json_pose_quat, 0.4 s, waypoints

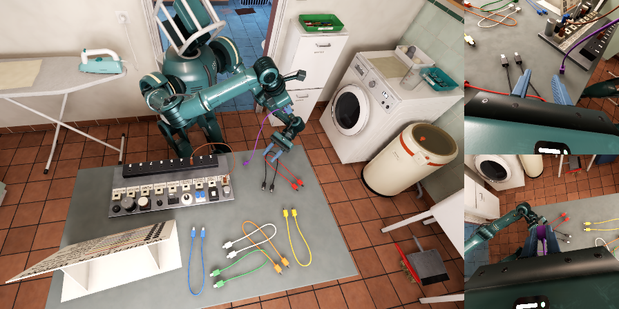R 551 -6 414, 32 48 -82, 82 -57 -1, 17. L 543 0 83, -10 -86 -51, -99 10 1, 42. Base. Camera 757 -612 968, -33 46 -82, 76 65 6
{"right": {"position": [0.551, -0.006, 0.414], "rotation": [0.144, -0.845, -0.442, -0.264], "gripper": 0.017}, "left": {"position": [0.543, 0.000, 0.083], "rotation": [0.372, 0.583, -0.643, 0.329], "gripper": 0.042}, "base": [0.000, 0.000, 0.000]}

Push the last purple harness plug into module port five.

{"right": {"position": [0.551, -0.006, 0.418], "gripper": 0.000}, "left": {"position": [0.543, -0.002, 0.080]}}
